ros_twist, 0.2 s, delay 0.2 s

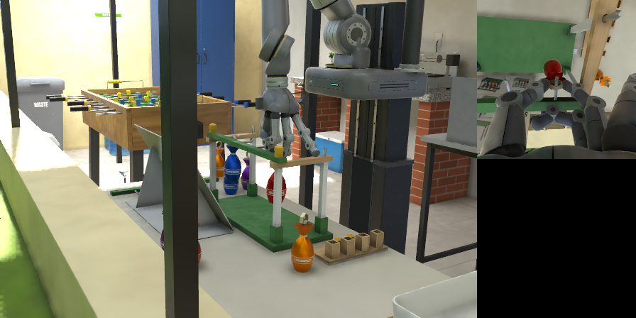R 398 162 245, 0 8 -100, -4 100 8, 21, tips 0 -25 176, 30 126 156, 0 19 180, -30 -25 119. Base. Camera 1113 1334 551, -44 -87 -23, -89 45 1

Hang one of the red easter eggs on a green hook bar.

twist: {linear: {x: 0.000, y: 0.000, z: 0.000}, angular: {x: 0.00, y: 0.00, z: 0.00}}
gripper: {position: 0.049}
thumb: {thumb_x: 0.000, thumb_y: -0.009, thumb_z: -0.005}
index: {index_x: 0.000, index_y: 0.000, index_z: 0.000}
middle: {middle_x: 0.000, middle_y: 0.032, middle_z: -0.001}
ring: {ring_x: 0.000, ring_y: 0.000, ring_z: 0.000}
cmd_vel: {linear: {x: 0.000, y: 0.000}, angular: {z: 0.00}}
